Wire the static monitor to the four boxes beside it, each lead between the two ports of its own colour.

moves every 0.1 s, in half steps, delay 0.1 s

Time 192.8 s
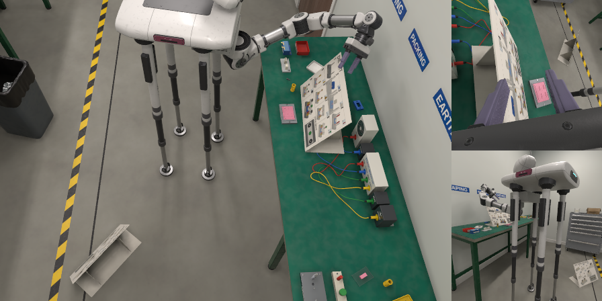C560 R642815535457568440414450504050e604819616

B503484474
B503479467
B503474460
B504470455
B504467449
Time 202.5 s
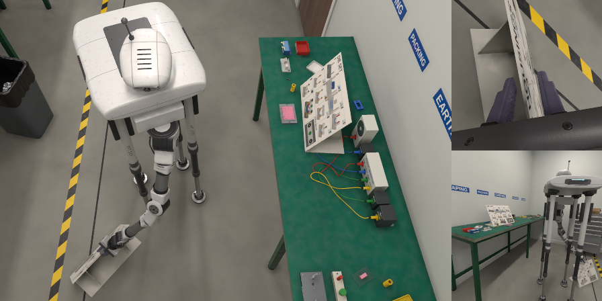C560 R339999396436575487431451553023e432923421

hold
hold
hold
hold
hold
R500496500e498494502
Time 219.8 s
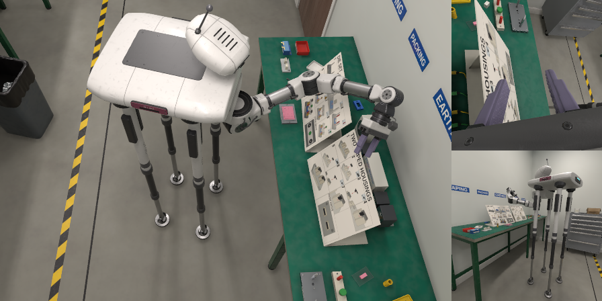C560 R636806422464568436414450495050e600810514

done
